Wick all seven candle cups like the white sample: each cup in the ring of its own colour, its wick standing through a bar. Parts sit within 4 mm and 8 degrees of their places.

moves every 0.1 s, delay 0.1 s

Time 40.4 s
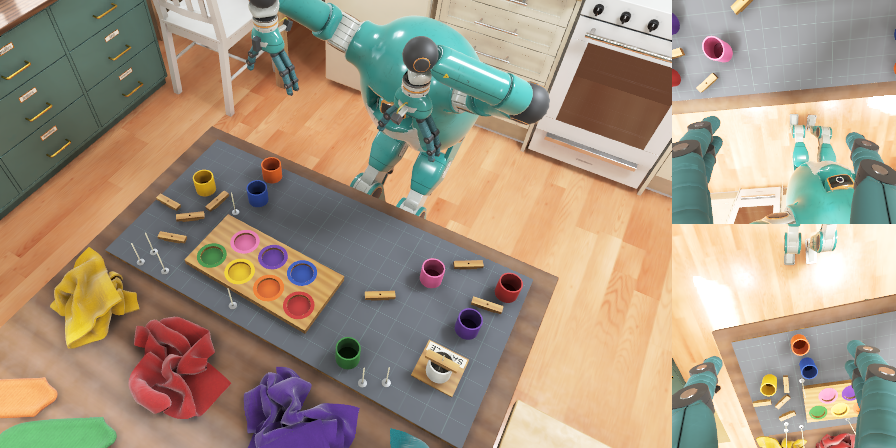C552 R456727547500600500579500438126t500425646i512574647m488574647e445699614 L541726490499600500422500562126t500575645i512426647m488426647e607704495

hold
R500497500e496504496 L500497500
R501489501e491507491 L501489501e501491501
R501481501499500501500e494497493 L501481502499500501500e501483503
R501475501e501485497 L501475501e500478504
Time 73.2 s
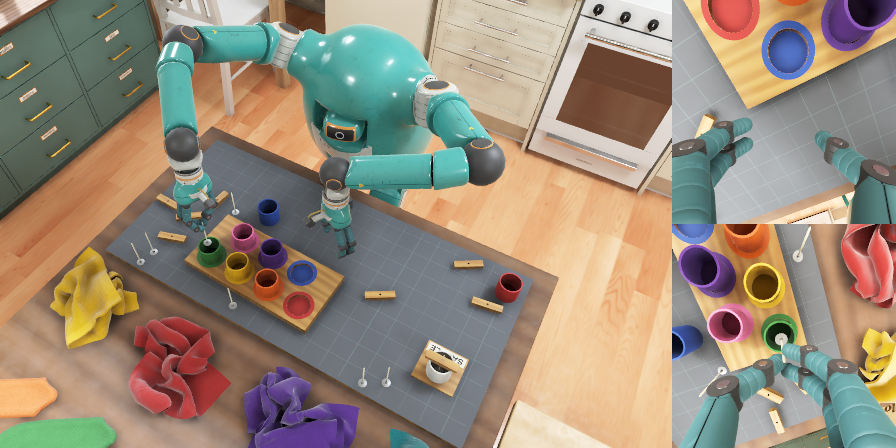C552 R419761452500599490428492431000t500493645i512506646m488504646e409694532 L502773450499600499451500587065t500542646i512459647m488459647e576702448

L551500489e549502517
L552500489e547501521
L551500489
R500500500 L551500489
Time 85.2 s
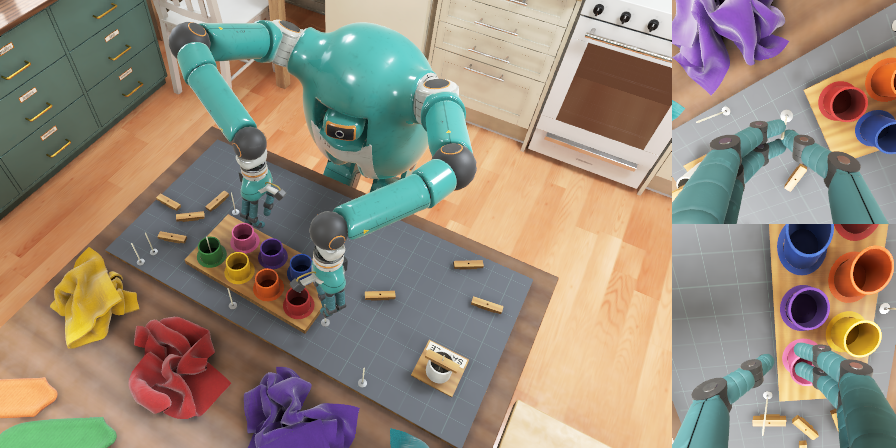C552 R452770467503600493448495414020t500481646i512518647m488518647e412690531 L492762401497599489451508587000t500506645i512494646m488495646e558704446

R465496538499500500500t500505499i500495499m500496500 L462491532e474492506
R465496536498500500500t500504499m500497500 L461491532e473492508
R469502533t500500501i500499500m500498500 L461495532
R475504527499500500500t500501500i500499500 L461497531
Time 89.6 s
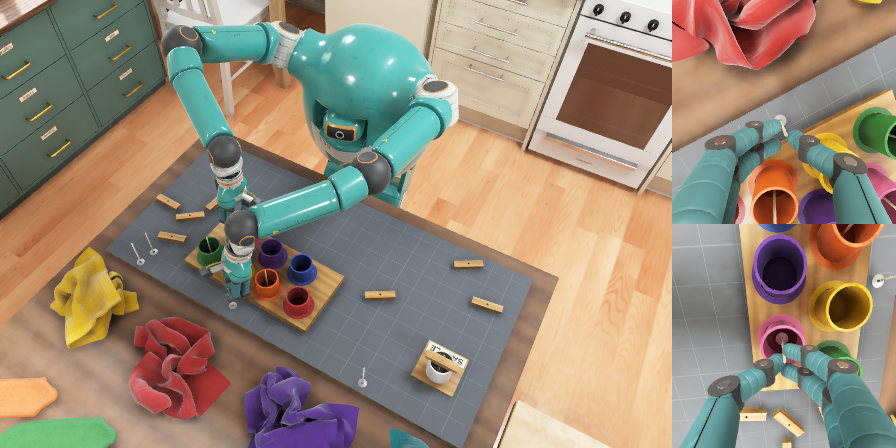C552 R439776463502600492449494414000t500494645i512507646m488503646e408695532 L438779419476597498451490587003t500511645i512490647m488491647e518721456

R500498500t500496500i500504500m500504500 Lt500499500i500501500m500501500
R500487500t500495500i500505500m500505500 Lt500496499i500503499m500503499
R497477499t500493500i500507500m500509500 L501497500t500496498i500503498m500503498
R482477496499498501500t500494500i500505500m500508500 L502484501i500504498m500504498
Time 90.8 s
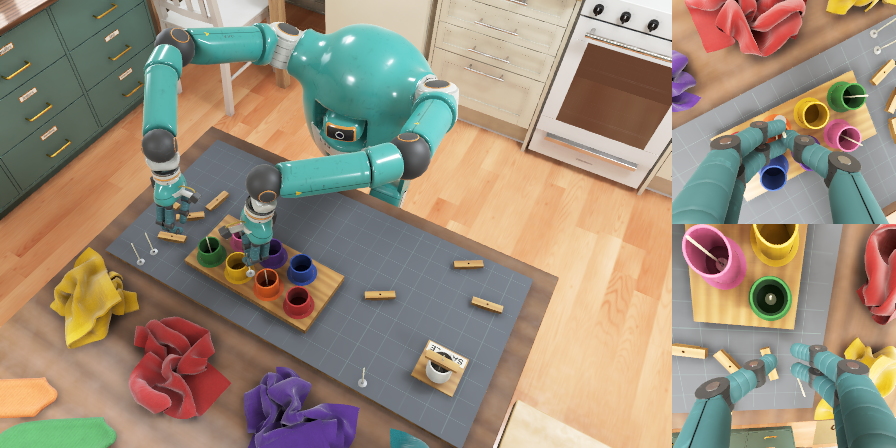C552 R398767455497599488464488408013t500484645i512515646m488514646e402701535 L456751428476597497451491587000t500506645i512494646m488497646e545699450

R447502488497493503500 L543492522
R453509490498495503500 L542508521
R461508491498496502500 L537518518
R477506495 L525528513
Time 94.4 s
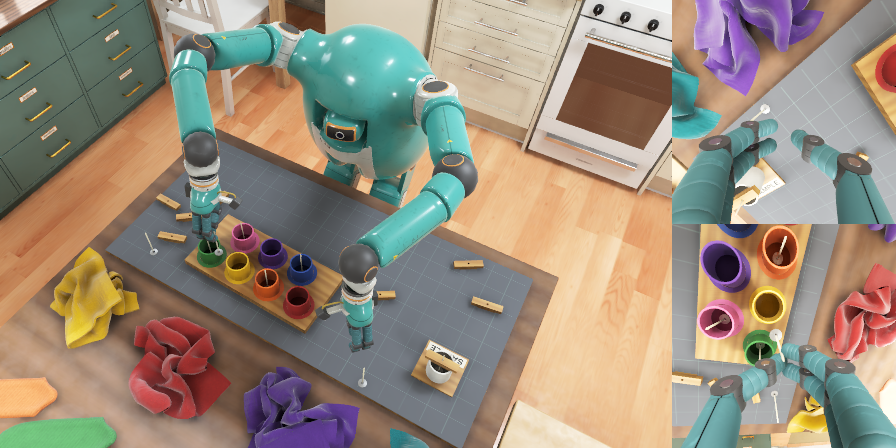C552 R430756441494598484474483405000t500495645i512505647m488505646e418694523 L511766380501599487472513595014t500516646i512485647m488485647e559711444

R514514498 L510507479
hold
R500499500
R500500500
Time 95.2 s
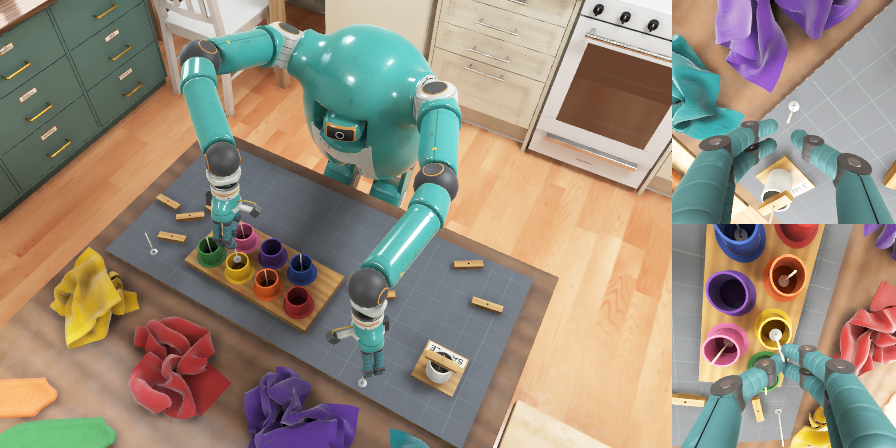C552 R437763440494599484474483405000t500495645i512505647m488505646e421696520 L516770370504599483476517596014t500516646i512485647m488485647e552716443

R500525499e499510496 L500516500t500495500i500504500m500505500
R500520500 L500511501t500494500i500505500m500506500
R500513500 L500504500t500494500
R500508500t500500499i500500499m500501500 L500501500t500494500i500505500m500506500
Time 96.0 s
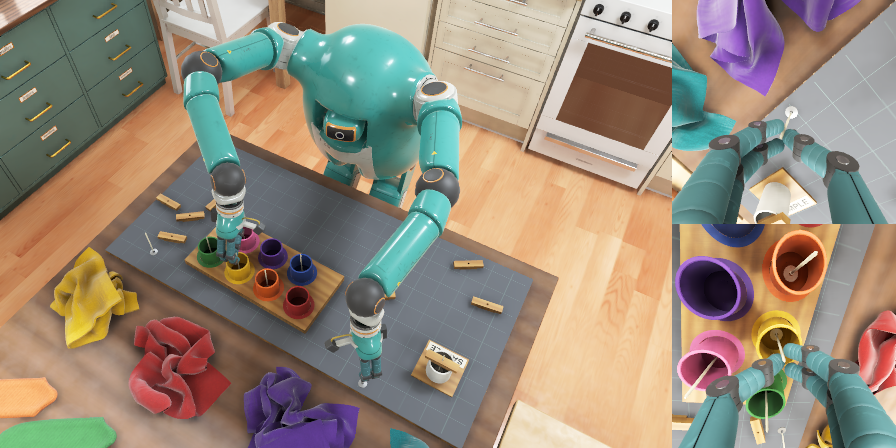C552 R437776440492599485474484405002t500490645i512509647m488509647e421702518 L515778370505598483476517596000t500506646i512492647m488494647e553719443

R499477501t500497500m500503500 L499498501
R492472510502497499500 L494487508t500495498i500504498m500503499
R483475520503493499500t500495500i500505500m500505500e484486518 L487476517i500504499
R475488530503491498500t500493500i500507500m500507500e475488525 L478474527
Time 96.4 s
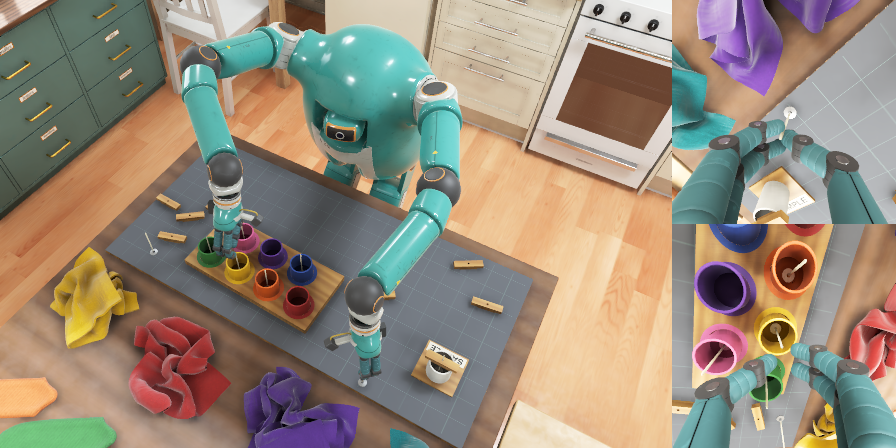C552 R436768441493599486475485404014t500484645i512515647m488515647e420698520 L514776371505598483476517596000t500505645i512493646m488495646e554717443

R469503537504491498500e468495530 L471479535
R466514539504490499500e467502531 L468482538
R467519539504490499500e469505531 L468486540
R468519538504490499500e472507530 L468487540
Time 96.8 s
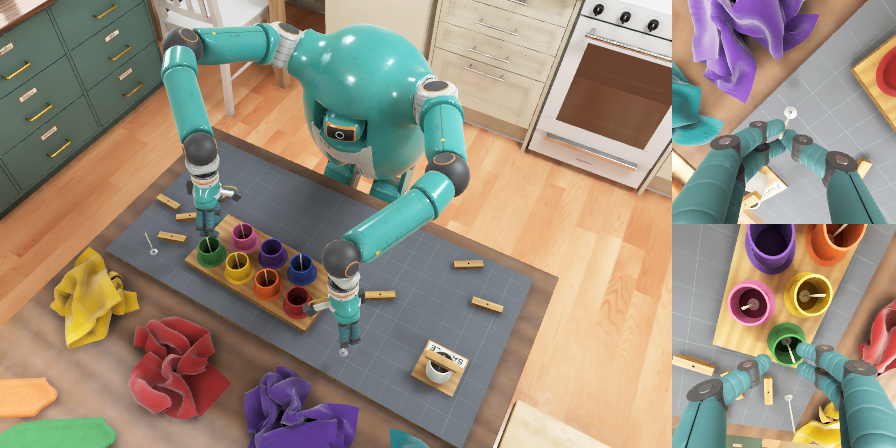C552 R423767456497599490489490401027t500478645i512521647m488521647e407696533 L503766386505598483476518595000t500505645i512493647m488496646e557708445

R468521538504490499500e475509528 L468489541
R469522537504490499500e478509529 L467489540
R470523535504491499500e481509528 L467490539
R473523531504492500500 L471496536
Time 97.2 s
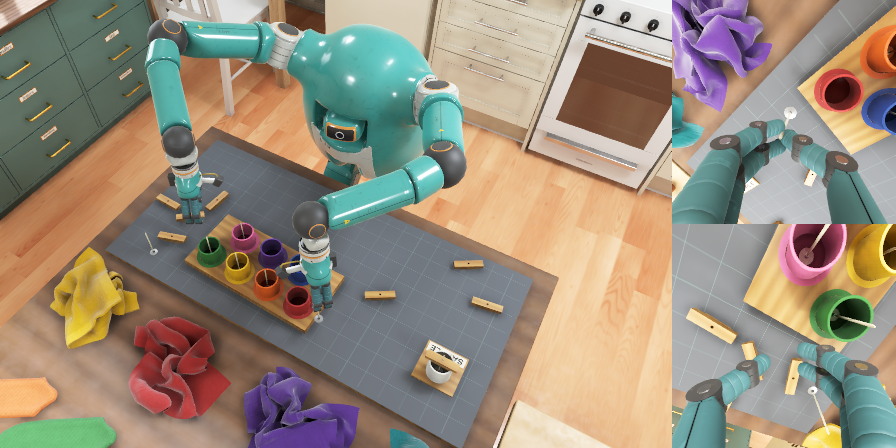C552 R408778476500600496507496400028t500477645i512522647m488522647e393700550 L487760406505598483476518595000t500505645i512493647m488496646e551702447

R479521525503494500500 L476500530
R489513514502497500500 L487501517
R496504504501499500500 L496500505
hold
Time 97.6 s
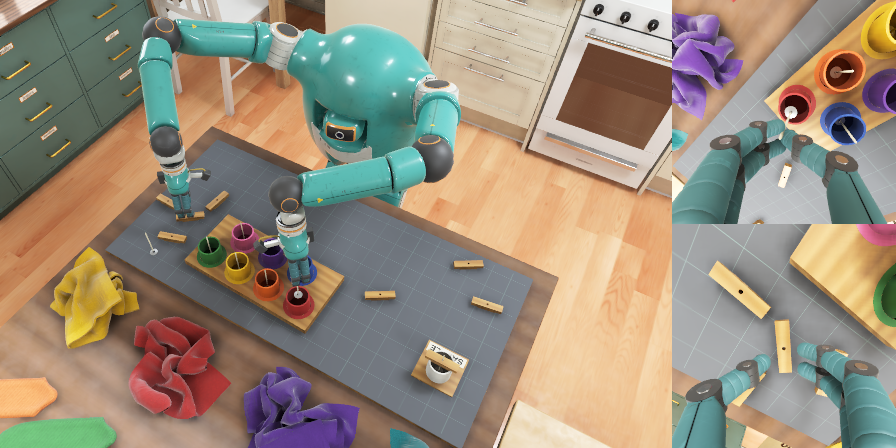C552 R400785485500600500514500401028t500477645i512522647m488522647e390703555 L478760417505598483476518595000t500505645i512493647m488496646e547701448

hold
hold
hold
R500510500 L499512501501500501500
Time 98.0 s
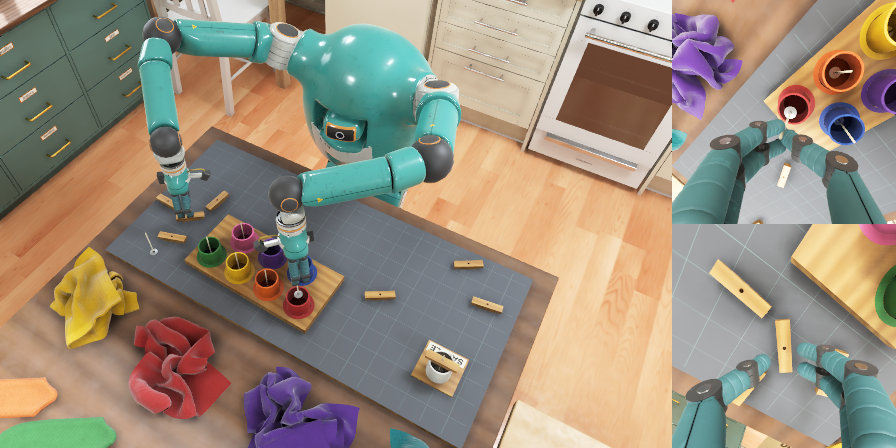C552 R400785484500600500514500401028t500477645i512522647m488522647e390703555 L478760416505598483476517596000t500505645i512493647m488496646e547701448

R501519499499499500500 L499524502e501508497
R500520500 L499528501e500509497
R499515500t500504500i500496500m500496500 L499524500t500497499i500505498e500510497
R500510501i500495500m500495500 L500521500e499510497
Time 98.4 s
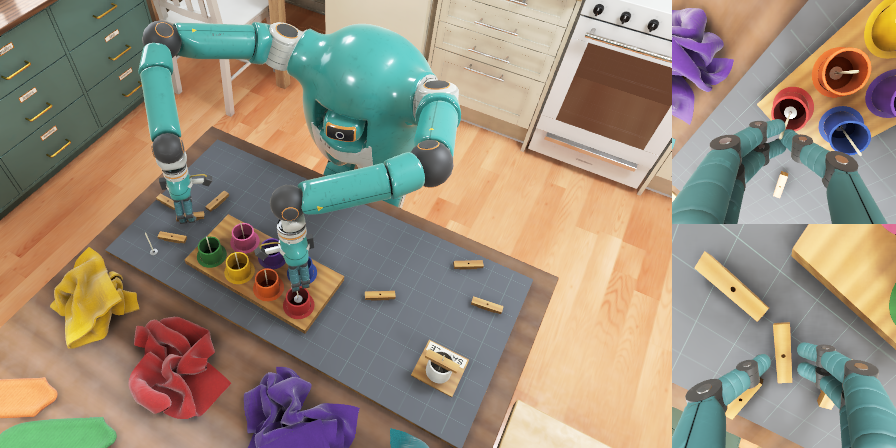C552 R400792484500600500515500401028t500477645i512522647m488522647e390707553 L478769417504599484476516596000t500505645i512493647m488496646e547705447

R501504499t500504500i500495500m500495500 L500513500t500498499i500504498e500504499
Rt500504500i500495500m500495500 L501509500t500499500i500501500m500501500
Rt500504500i500495500m500495500 L500504500t500501500i500499500m500499500
Rt500504500i500495500m500495500 Lt500502499i500497500m500497500
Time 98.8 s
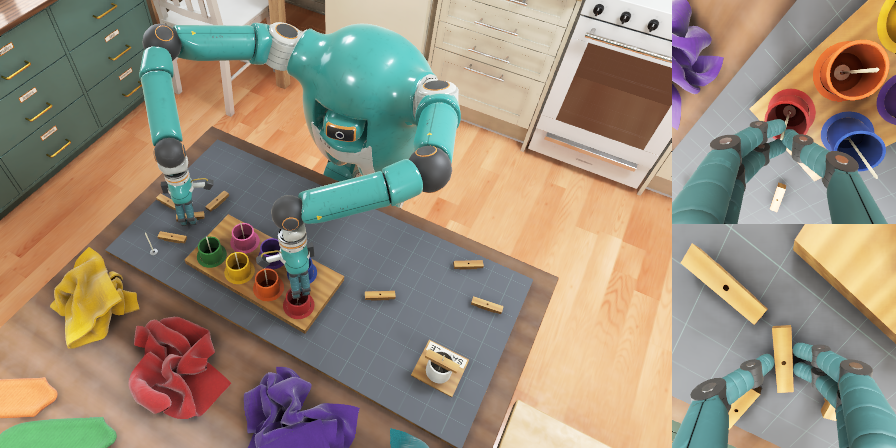C552 R400794484500600499515499401018t500482645i512517647m488517647e390707553 L478774417504599484476516596000t500506646i512493646m488496646e547707446

R500498500500501500500t500501500i500499500m500499500 L500499500t500503500i500496500m500496500
R505487497500506499500t500503499i500498499m500498499 L500488500t500504500i500495500m500495500
R512474493500510498500t500505498i500497498m500497498 L502478500501501500500t500509500i500493500m500492500
R521468488500514498500t500506498i500495498m500495498e510482491 L516482503502503501500i500495500m500493500
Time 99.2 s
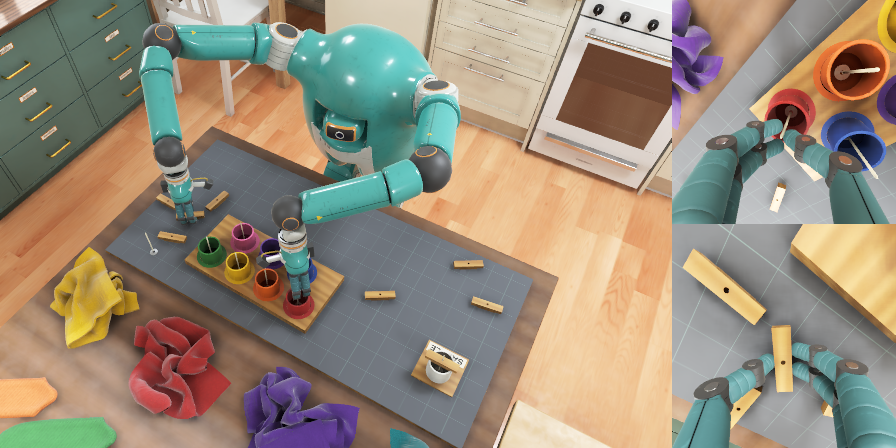C552 R401792484501600499511499401016t500482646i512515647m488515647e390706553 L478773417504599484476516596000t500509646i512490647m488492646e547706446

R529471484501516498500i500496499 L533493505503504501500t500504500i500499500m500496500
R533473481500517497500m500496499 L545503505504505501500t500509500i500492500m500490500
R534475481500517497500 L549512506505506501500
R534477481500517497500 L549515508505506501500
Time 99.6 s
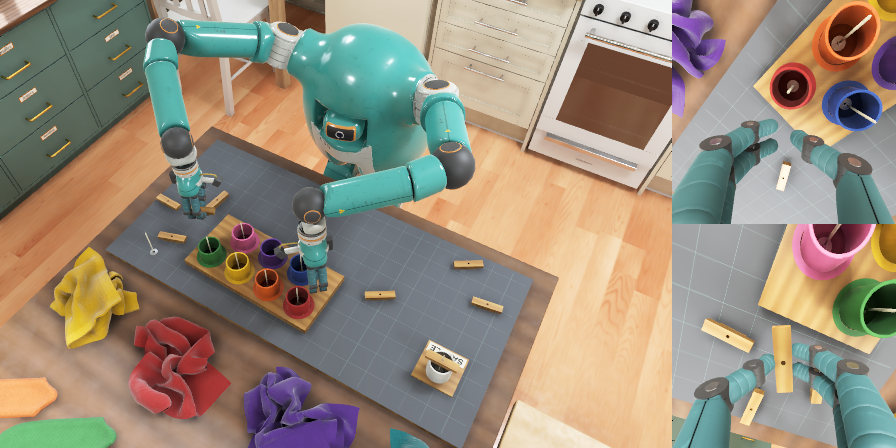C552 R413779477504600499488499401014t500483645i512515647m488515647e395699548 L491769419502599488482512598014t500516645i512485647m488485646e561704446

R534478481499517497500 L549516508505506500500e546503505
R535479480499517498500e518486483 L549518507505506500500e546503507
R535482480499516498500e520487482 L547518507505506501500e542506509
R533492482498514498500e517493483 L542520506505505500500
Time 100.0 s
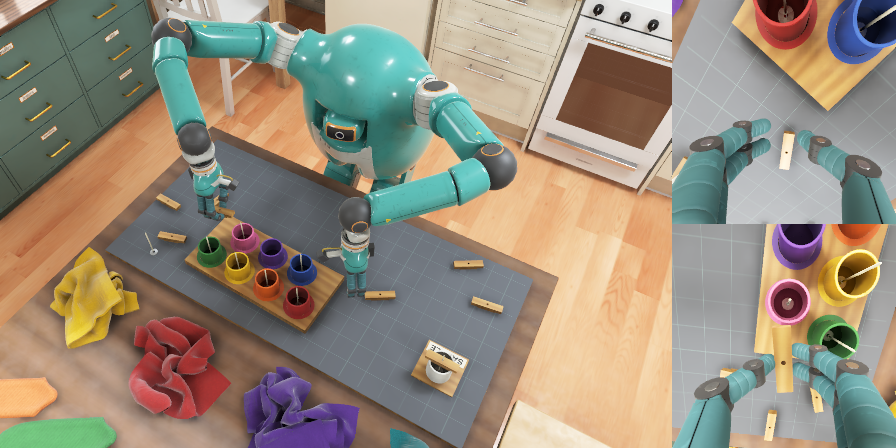C552 R428769469508600497462500407014t500483645i512515647m488515647e402694540 L512776422500600495491505599027t500523645i512478647m488478646e583706448

R527502485499512498500e514497486 L533520505504504500500
R514503492e507501491 L518512502
R504500497499502499500e501501498 L505503500
hold
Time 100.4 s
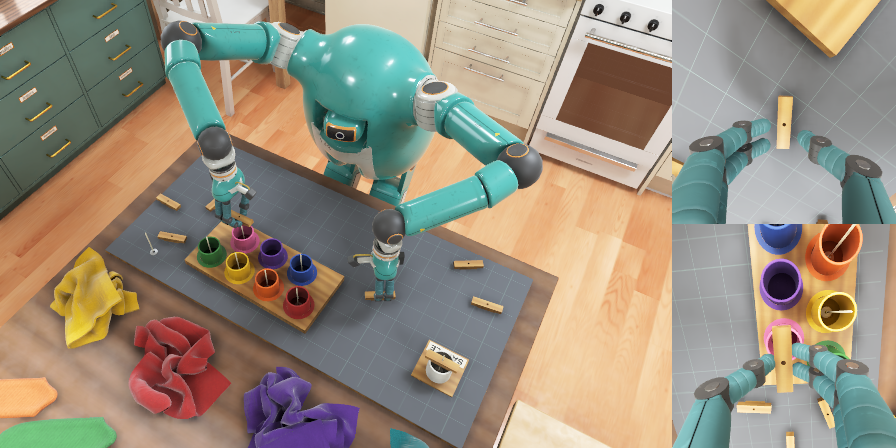C552 R440767462509599494447500415014t500483645i512515647m488515647e408692534 L527783424499600500497500600028t500523645i512478647m488478646e595708452

hold
L500499500500501500500
L500500500
R500504501t500508497i500493498m500494498 L500505500
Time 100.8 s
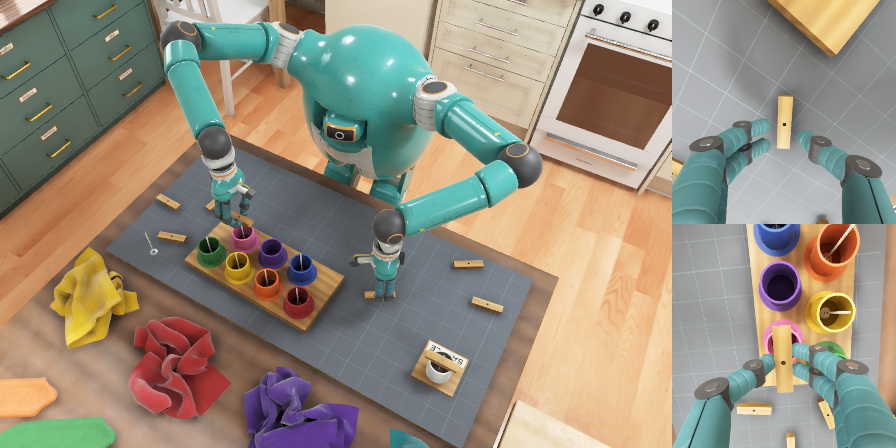C552 R440767462510599493447499415014t500483645i512515647m488515647e408693534 L526784424499600500497500600028t500523645i512478647m488478646e595709451

R500510500500499501500t500509497m500493498 L500514500
R500517499 L500520500500499500500
R501523499 L500518499
R501522499i500492497 L500513499t500495500i500505500m500504500
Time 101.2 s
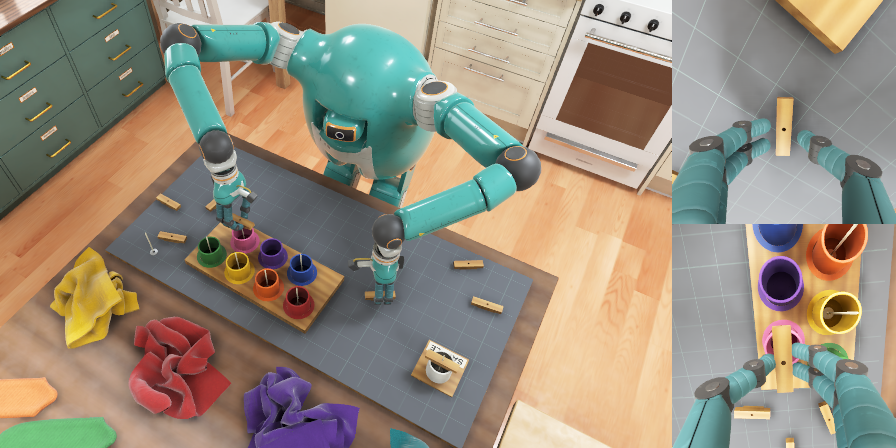C552 R440773462509599493448499415014t500484645i512515647m488515647e407696532 L526790424499600500497500600028t500523645i512478647m488478646e594711450

R501516499 L500507500
R499509501 L500503500t500495500i500505500m500504500
R497504502 Lt500495500i500505500m500504500
R497500502501500502500e503496499 Lt500495500i500505500m500504500
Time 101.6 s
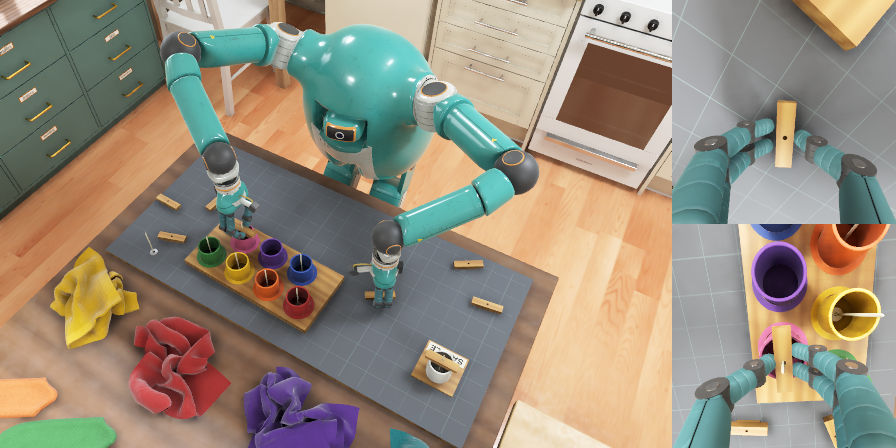C552 R440779462509599493448499415014t500484645i512514647m488515647e407698531 L526793424499600500497500600020t500518645i512482647m488481646e594712450

R500500500504500506500e512493492 Lt500495500i500505500m500504500
R503500499505500507500t500504499i500496499m500496499 L495494499500503499500t500499499i500501499m500501500
R502501498504500505500t500501500i500500501m500499500 L486483498500507498500t500496498i500504498m500502499
R501499499501500503500t500499500i500502500m500502500 L474474496500510498500t500492496i500506497m500505498e477490494
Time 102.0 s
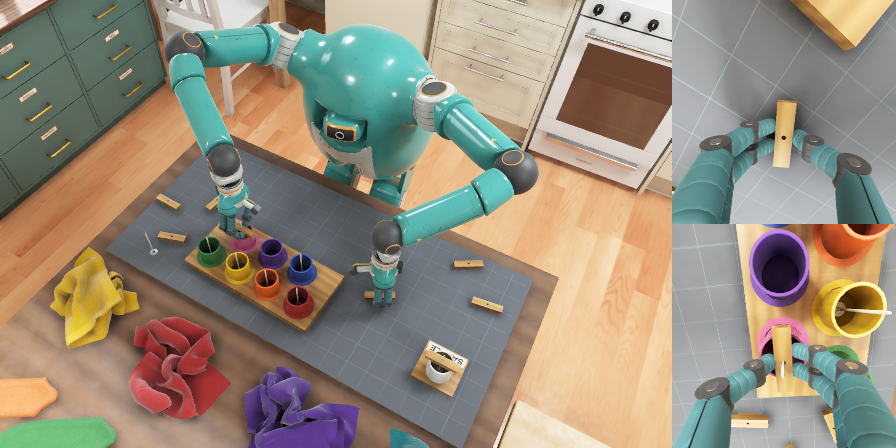C552 R440779462502600498448499415014t500484646i512514647m488515647e411696528 L526792424500600500499500600015t500516646i512484647m488483647e593712450

R500498500t500497500i500503500m500503500 L464472495500512498500t500491497i500507498m500506498e466488492
R500492500t500496499i500504499m500504499 L459472493500514497500e460493491
R500484500t500494500i500506500m500506500 L458475493500515497500t500492497i500507498m500506498e457496492
R499475500t500496500i500505500m500505500 L457474493499515498500e456492496
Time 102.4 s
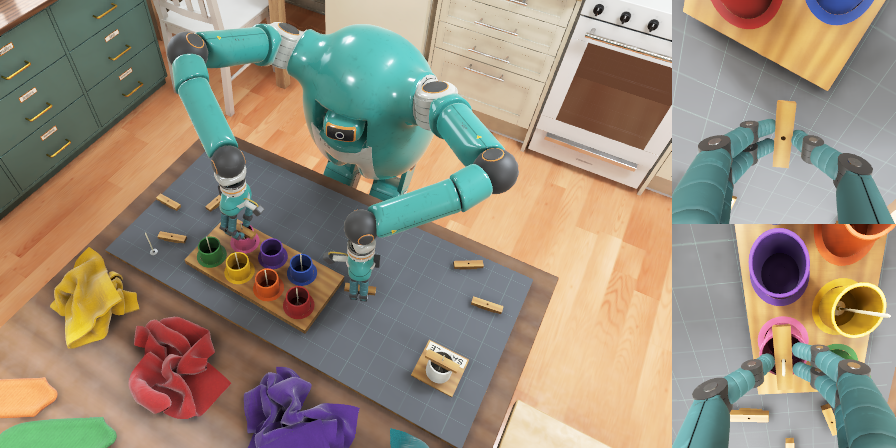C552 R440777462500600499448499415021t500480645i512518647m488518647e412694528 L509779421504600500520499598014t500515645i512485647m488484646e574708445

R497473501501499500500 L457475493499515498500
R485483502501497501500 L456478493499514497500
R468498502501494502500 L455480493499514497500
R456508503501491502500 L458485493498513498500
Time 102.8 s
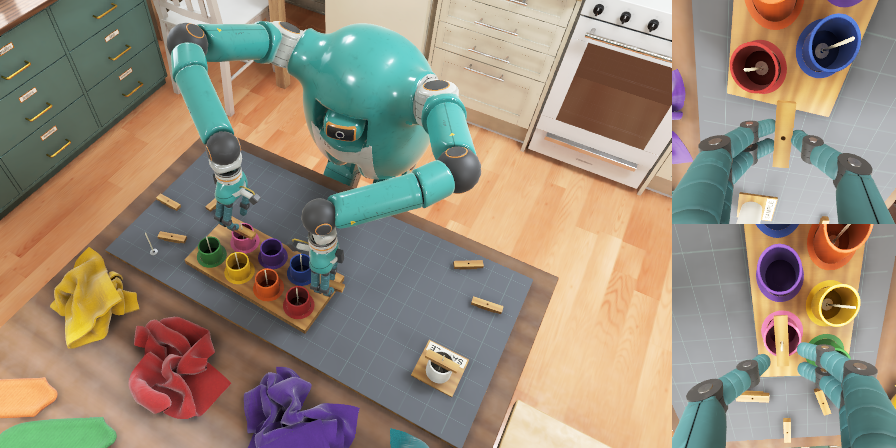C552 R437768462499600499450499414028t500477646i512522647m488522647e412692530 L493769418507600498538499592014t500515645i512485647m488484646e559706445

R453514505502490502500e485511508 L464495494498511499500
R454515505502490503500e487509508 L476501496499507499500
R455516504501491503500e488512508 L490502498
R455517504501491503500e487515506 L498500499499501500500
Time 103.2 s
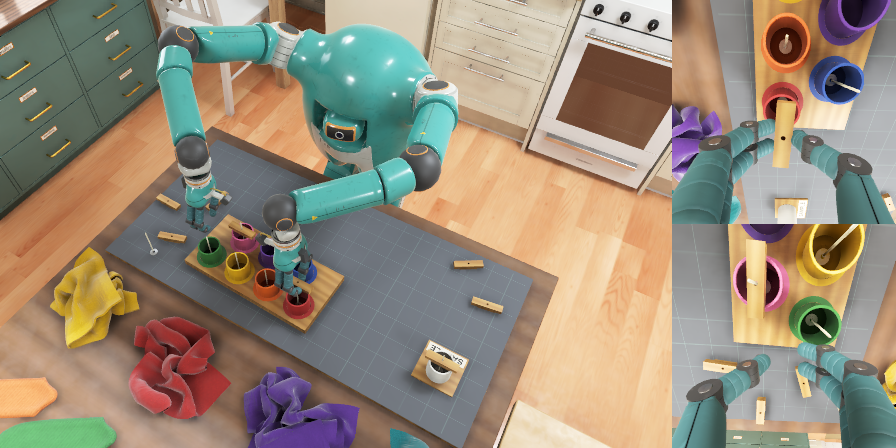C552 R417773464496600502463500407028t500477646i512522647m488522647e405696534 L477766416509599495553499585014t500515645i512485647m488484646e541707448

R455519504501490503500e489514506
R459521504501491503500
R466518503500493503500 L500499500
R478517503500495502500
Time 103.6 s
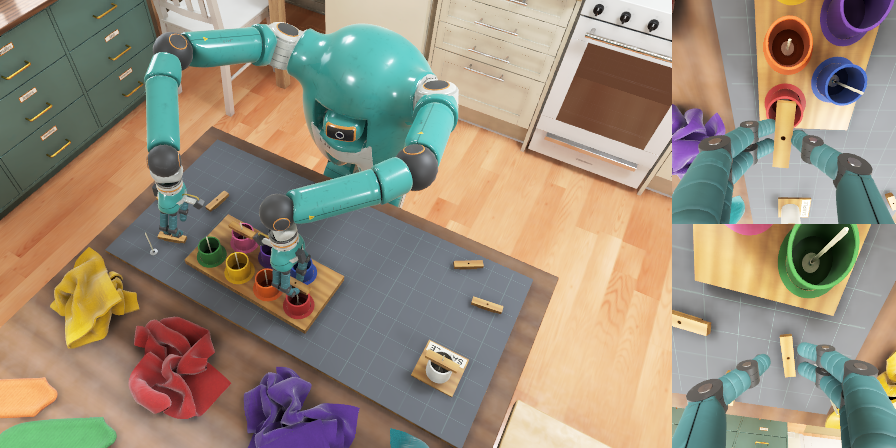C552 R395782466491600502477500403028t500477646i512522647m488522647e399704537 L476766416509599494554500584014t500515645i512485647m488484646e540707448

R490507500500498501500
hold
hold
hold
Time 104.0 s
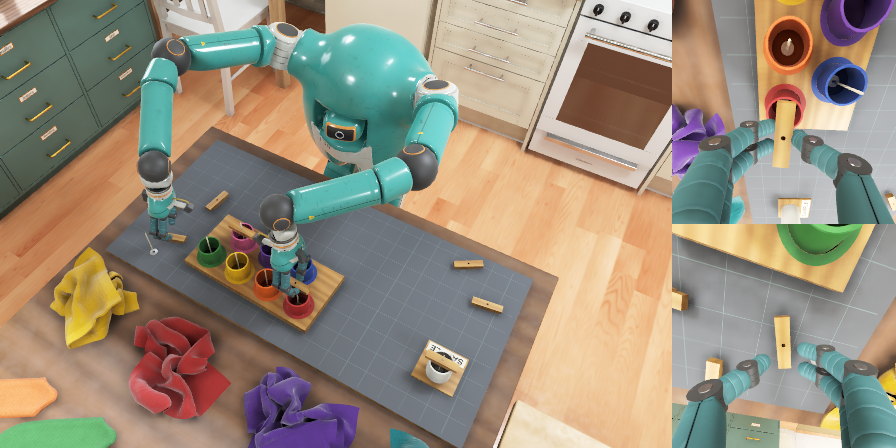C552 R391785467490599502480500402028t500477646i512522647m488522647e399706537 L476766416509599494554500584014t500515645i512485647m488484646e540707448

hold
R501510500 L500507501500498500500
R501519500500500499500 L501514501499496501500
R500520500 L501521500
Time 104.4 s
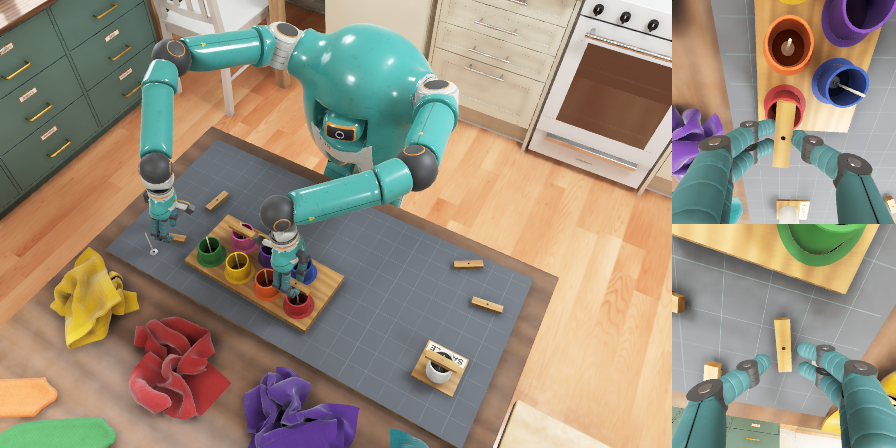C552 R392789467490599502480500402028t500477646i512522647m488522647e399708536 L477769416509599494551501586014t500515645i512485647m488484646e541708447

R500514500t500505500i500495500m500495500 L502523499500499500500
R500510500i500494500m500494500 L502520500
R500506500t500506500i500494500 L500512500
Rt500506500i500494500m500494500 L498506501
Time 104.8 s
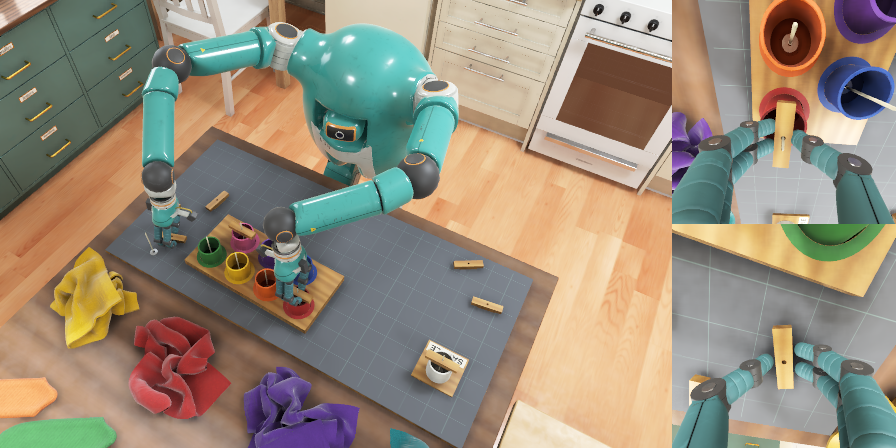C552 R391794467490600502480500402020t500481646i512518647m488518647e398710536 L477777416509599494551501586014t500515645i512485647m488484646e542712446

Rt500505500i500494500m500494500 L496502502500500501500
R500502501500500500500t500503500i500493500m500494500 L498500501502500505500e506498498
R501500501500501500500t500502499i500497499m500498499e501496500 L501500500505500508500t500495498i500505498m500505498
R506488499500503499500t500506498i500495498m500496498 L503500498504500506500t500498499i500502499m500502499
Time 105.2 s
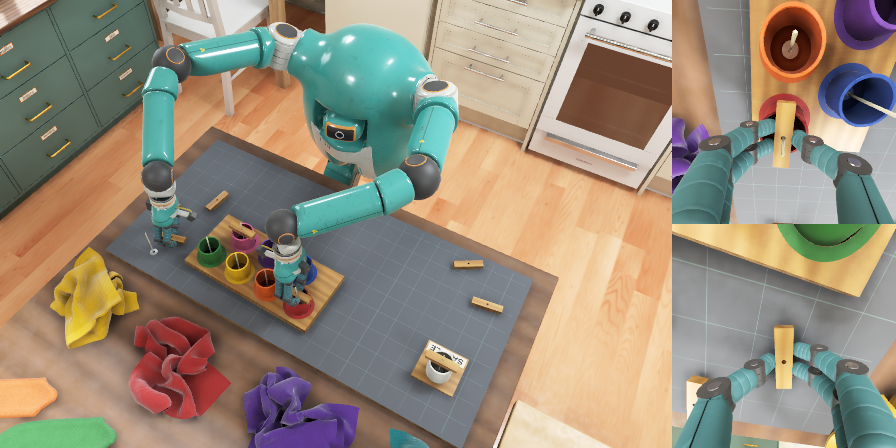C552 R391794466490600501480499402015t500483646i512516648m488515648e398710536 L476778416504600496550501586014t500515645i512485647m488484646e542712446

R513474494500506498500t500510496i500493497m500494497 L502500498502500503500t500501500i500499500m500499500
R520464488500509497500t500511496i500493497m500493497 L500498500t500502500i500498500m500497500
R526463486500510497500t500511496i500492497m500492497 L500496501t500503500i500496500m500496500
R529463484499510497500e516482491 L500487500t500504500i500495500m500495500
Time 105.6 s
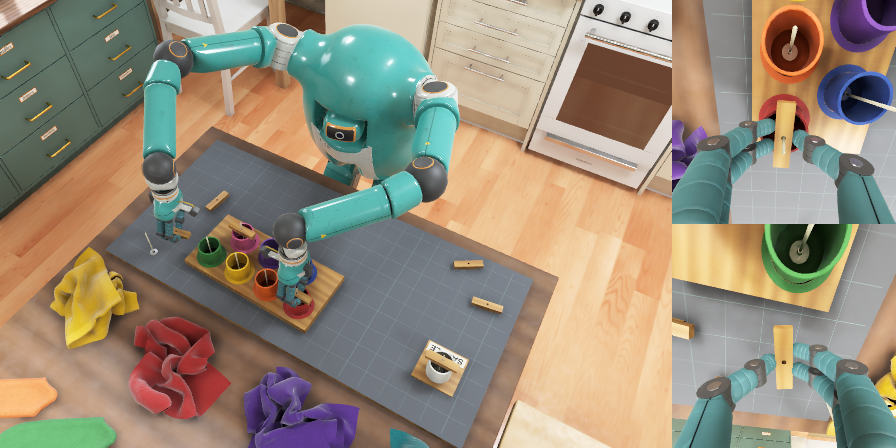C552 R398782463494600502469500405014t500484646i512515647m488515647e401706535 L477777416500600499550501586017t500517645i512483647m488482646e546713445

R530463483499511497500 L501477500t500505500i500495500
R532465483499511497500 L505473500t500504500m500498500
R533473483499510497500 L513477500501499500500
R528490485499509498500 L530487500
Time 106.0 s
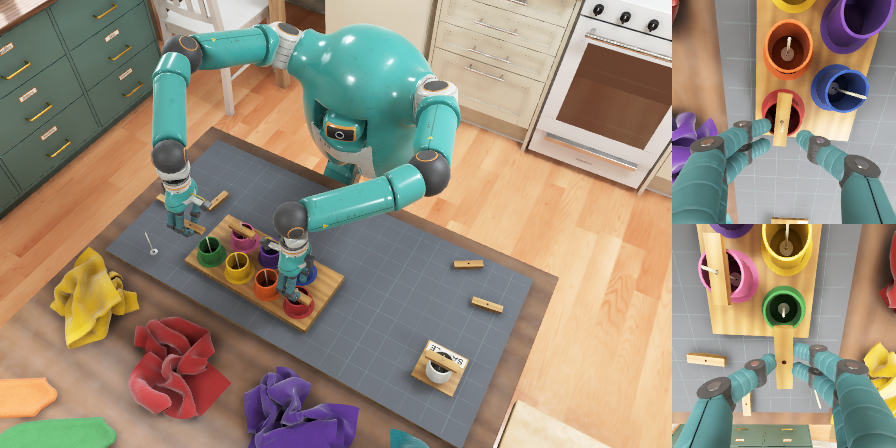C552 R412766455499600500454500411013t500485646i512515647m488515647e408699530 L478768416500600499550501586027t500522645i512478647m488478646e547709446

R521507488499507498500 L545497500500498500500e548492498
R511510494 L552504500e552494500
R503503498499501499500 L552505501500498500500
L552506501501498500500
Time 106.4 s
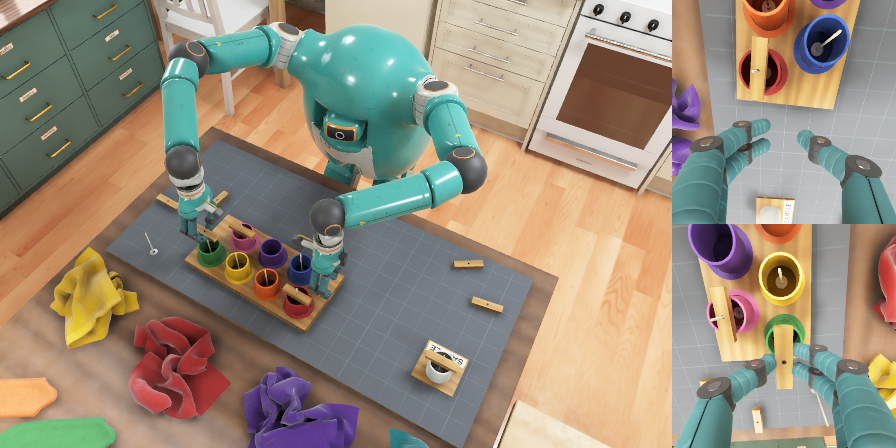C552 R420767451501600499447500415013t500485646i512515647m488515647e412700525 L498767416499600499548501588028t500523645i512478647m488478646e565706445

R499502501 L552508501501498500500
L552508501500498500500
L552508501500498500500
L552508501501498499500
